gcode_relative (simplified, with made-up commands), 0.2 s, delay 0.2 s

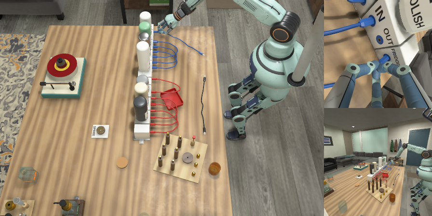R 626 -300 48, 71 10 -69, 47 -81 37, 0, tips 0 -5 145, -1 5 140, -11 1 144. Base. Camera 608 1108 1469, 0 -50 -87, -100 0 0

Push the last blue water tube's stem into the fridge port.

G91 G1 X-1.6 Y-0.8 Z-0.1 A0.0 B0.0 C0.0 S5.1
